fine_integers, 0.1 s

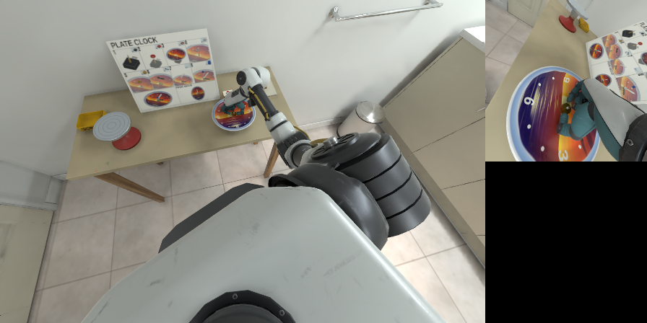R 509 -313 884, 0 -1 -100, 63 77 -1, 15, tips 17 26 106, 17 68 108, 6 43 74, -10 40 66, -21 39 59. Base. Head -35 65. Camera 43 -40 1505, 34 -24 -91, -57 -82 0
50908,-31314,88354,10570,29542,-201,1479,1695,2592,10608,1702,6835,10795,642,4307,7404,-959,4030,6597,-2145,3901,5917,0,0,0,-6104,11329

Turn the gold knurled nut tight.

50964,-31199,88466,4289,31169,9,1515,1701,2585,10609,1683,6870,10847,643,4312,7376,-962,4045,6605,-2131,3832,5912,-6,-4,-3,-6075,11314
